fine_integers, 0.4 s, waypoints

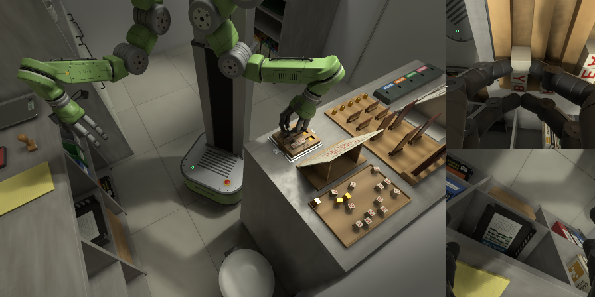R 503 -252 119, 0 0 -100, 0 100 0, 126, tips 18 -74 147, 18 74 147, -18 74 147, -18 -74 147. L 126 392 63, 24 -25 -94, 55 83 -8, 13, tips 18 14 146, 18 -15 147, -18 -6 143, -18 7 144. Base. Camera 750 458 736, -52 -30 -80, -45 89 -4
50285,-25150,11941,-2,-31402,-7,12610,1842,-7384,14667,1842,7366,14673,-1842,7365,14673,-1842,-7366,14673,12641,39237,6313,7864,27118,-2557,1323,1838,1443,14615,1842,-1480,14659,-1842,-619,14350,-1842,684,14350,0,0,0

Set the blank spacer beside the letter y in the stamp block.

50317,-25146,11928,-1,-31411,-8,12610,1842,-7381,14669,1842,7362,14675,-1842,7362,14675,-1842,-7362,14675,12826,38758,5736,8002,26987,-1545,30,1838,798,14365,1842,-426,14309,-1842,-470,14299,-1842,536,14301,41,-51,-6
